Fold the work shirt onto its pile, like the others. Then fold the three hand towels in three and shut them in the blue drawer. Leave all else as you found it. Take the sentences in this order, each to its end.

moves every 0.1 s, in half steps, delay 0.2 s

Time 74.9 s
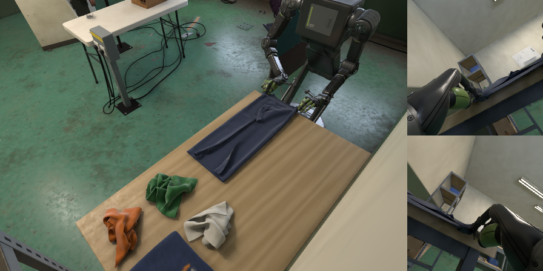C549 R588758558443537426473407475001t508549620i522549625m504580624r488562622l472587610e606736669 L624758520422537449527593525000t510436614i521459622m504424623r487441622l472439609e721738596

Rt511517492m500499500r500499500 Lt508494497
R499498501t511513494
Rt507506498i499491495 Lt509492496
Rt508507497m500499500r500499500
Lt509493496
Rt507500500i500498498m500497500r500501500l500497501 L500500500t508501501i499503498m500502501r500498500l500498500
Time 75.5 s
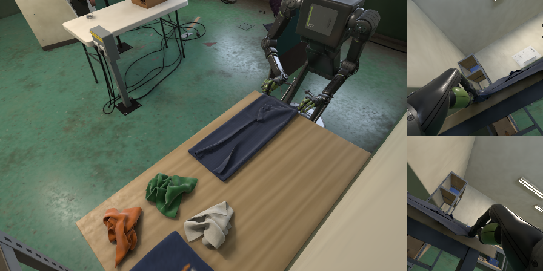C549 R588758559443537426473407475000t510561615i520540621m504578624r488560622l472588610e605736669 L624758520423537448527593525000t509436614i520460622m504425623r487442622l472440609e721738596

R500500500499500501500t504482507i501512503m500493501r500505500l500489501 L500500500499500501500t506520507i501488503m500505501r500494500l500494500
Rt503471509i501521504m500491501r500508500l500484500 L500500503t506534510i501476504m500507502r500491500l500492500
Rt502471509i502525505m500492501 Lt505533510m500506501l501492500
Rt505470506i501526503 L501500501t506536508i501475504
R501498501501500501500t503486502i500512501l500498499 L500500500t511533506i501474503
Rt502494501i499504500 Lt504510501i500491500l500499500
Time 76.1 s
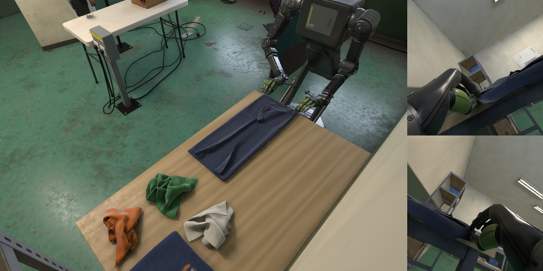C549 R588758559443536426473407476014t512535623i522561625m504568626r488567622l472572610e606736669 L624758520422536448527593524010t510462622i521443624m504432625r487433622l472431609e720738596

Rt500501500 Lt500498500i500499500
Ri500498500 Lt498492499i500504500
Ri500499500 Li500499500r500502500l500502500
Lt500489498i500502499m500503499r500504500l500504500
Lt501484496i500506499m500505499
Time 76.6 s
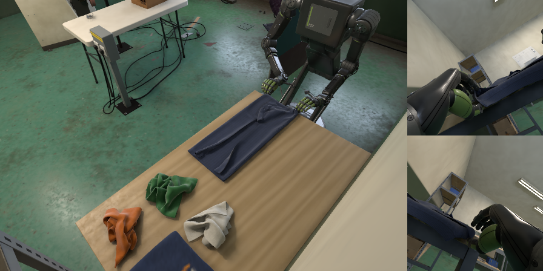C549 R588758559443536427474407475026t515526625i521568626m504567626r488568622l472570609e605736669 L624759520422536448527593524029t515476624i521431625m504432625r487433622l473430609e720738596

Lt501484496i500508499m500505499
Lt501491497m500504499r500502500l500502500
Lt500500501i500501500m500502500r500502500l500503500
Lt499505502r500503500l500504500
Lt499506503i500498501
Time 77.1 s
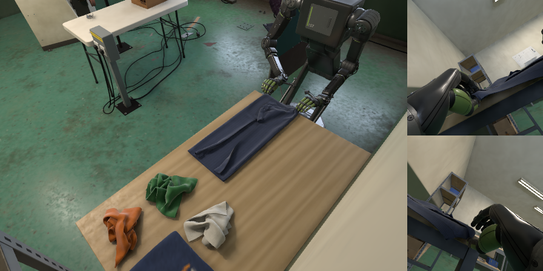C549 R588758559443536427474407475026t515526625i521567626m504567626r488568622l472570609e605736669 L624759520422536448527593524006t516458620i521438624m504438624r487437622l473435609e720738596

Lt500505502r500502500l500502500
Li500498501r500502500
Lt500502501m500501501r500502500l500502500
Lt500502500
Lr500501500
Lt500501500r500501500l500501500
hold
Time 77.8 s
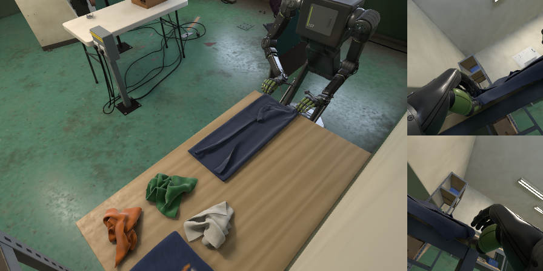C549 R588758559443536427474407475026t515526625i521567626m504567626r488568622l472570609e605736669 L624759520422536448527593524015t515467624i521435625m504439625r487441622l472440609e720738596

hold
R501500496t500506500i500494500m500494500r500494500l500495500 L497498500t500498500i500502500m500501500
R503500494 L497498500501500501500t501488496i500507498m500504498
R503498494t500506500i500494500m500494500r500494500l500495500 L497496500t502477491i499513496m500507497
R504498496t500505500i500494500m500494500r500494500l500495500 Lt503471486i499515494m500508496r500501500
R503498497t500505500i500494500m500494500r500494500l500495500 Lt503479490
Rt500505500i500494500m500494500r500494500l500495500 Lm501507497l500501500
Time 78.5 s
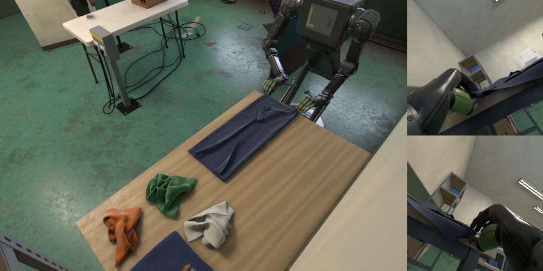C549 R589758558443536427474407475014t515532625i521561626m504561626r488562622l472565609e606736669 L623758520422536448526593525000t516456620i521442623m504442624r487442622l472441609e720738596

Rt500506500i500494500m500494500r500494499l501495500 Li500511496r500501500
Rt500506499i500493499m500494499r500494499l501495500 Lt503482491i499512496m501508498l500502500
Rt500507499i500493499m500493499r500494500l500495500 Lm500509497r500502500
Rt500508499i500493498m500493499l500495500 Lt502481490i499513495
Rt500509497i499494498m500497498r500496500l500493500 Li500514495m500509496r500502500l500502500
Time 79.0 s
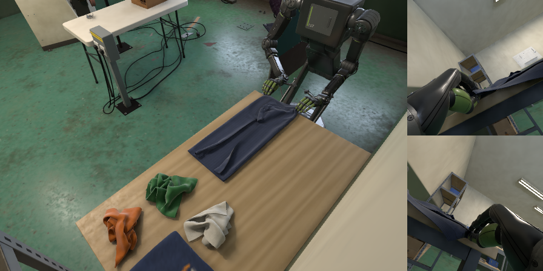C549 R589758557443536427474407475001t515537625i521554626m504553626r488552621l473557609e606736668 L623758520422536448526593525000t517454620i521442624m504442625r487444622l472442609e720738596

Rt502523491i498487495m501493496 Lt503480490
Rt504535484i498481492m501489494
Rt504538481i498478490m501487494 Lm501510497r500501500
Lt502479489i499515494m501510496l500501500
Rm501487493 Lr500501500
Lm501510496r500501500
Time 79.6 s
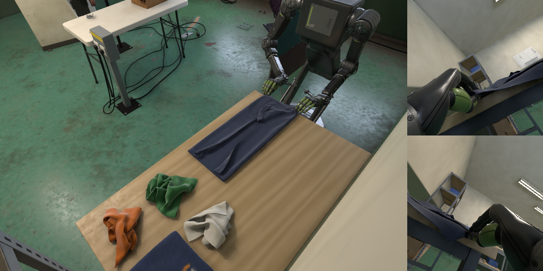C549 R589758557442536426474407475000t515539625i520553626m504553627r488547622l472549609e606736668 L623758520422536448526593525000t517453620i522442624m503443625r487446622l472444609e720738596

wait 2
R501496501499500499500 L501494501i498516494
R503488503 L503488503
R506480506 L506480506t502479489l500501500
R509474508501500499500 L510474510501498499500m501510496r500501500
R512472511504500496500 L513470512504498496500t502478488
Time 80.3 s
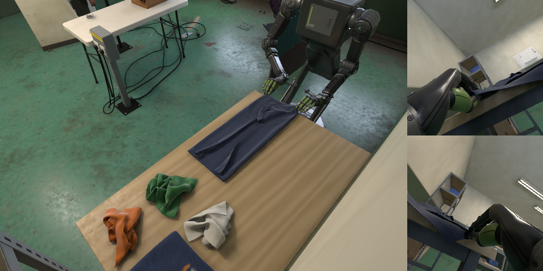C549 R589757558443536426473407476000t515539625i521553626m504553627r488547622l472549609e606736669 L624757520422536448526593525000t517453621i522442625m504444625r487447622l472445609e721738596

R513472512504500496500 L513472512504500496500m501510495
R512478511503500497500 L510478510503500497500i498516493
R509486508503500497500 L507484507503500497500
L504492504
hold
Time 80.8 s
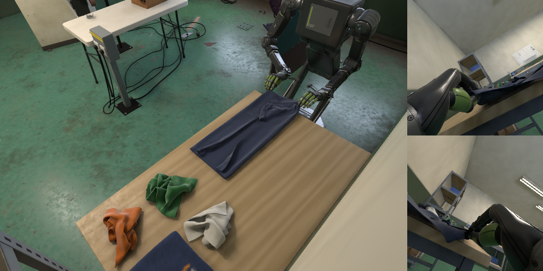C549 R592751561444540427470408473000t515539625i521553626m504553627r488547622l472549609e606735674 L627750523424540449529592528000t517453621i521442625m504445625r487448622l472446609e726736600

hold
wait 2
L500498500
R500490500501500499500 L500490500501500499500
R499476499506500494500 L499476499506500494500
R497460497511500488500 L497460497511502488500
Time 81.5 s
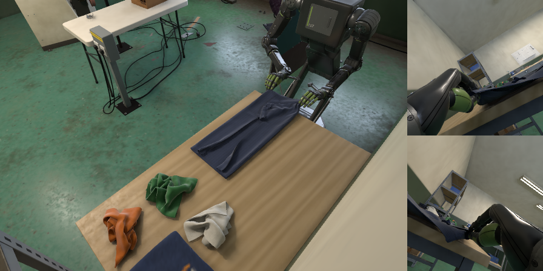C549 R593750561444540428470409473000t515539625i521553626m504553627r488547622l472549609e607735675 L627750523424540449530591528000t517453621i521442625m504445625r487448622l472446609e727736600

R494446494515500484500 L494444494515502484500
R493434493518500481500e494498503 L491434495518500481500
R491426492519500480500e487498488 L491428492519500480500i499517493
R490424490521500478500e481496474 L490424490519500480500
R488426489519500480500e476496458 L490426490518500478500
